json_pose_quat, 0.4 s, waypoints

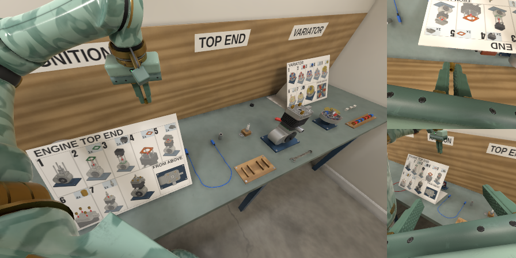R 353 -234 352, 25 96 -12, 91 -19 36, 110. L 400 311 348, 18 16 -97, -63 78 1, 9. Base. Camera 146 36 561, 65 30 -70, 43 -90 0
{"right": {"position": [0.353, -0.234, 0.352], "rotation": [0.303, -0.496, -0.560, -0.591], "gripper": 0.110}, "left": {"position": [0.400, 0.311, 0.348], "rotation": [0.113, -0.332, 0.935, 0.043], "gripper": 0.009}, "base": [0.000, 0.000, 0.000]}

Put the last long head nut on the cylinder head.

{"right": {"position": [0.353, -0.235, 0.352]}, "left": {"position": [0.400, 0.310, 0.348], "rotation": [0.113, -0.332, 0.935, 0.044], "gripper": 0.000}, "base": [0.038, -0.064, 0.030]}
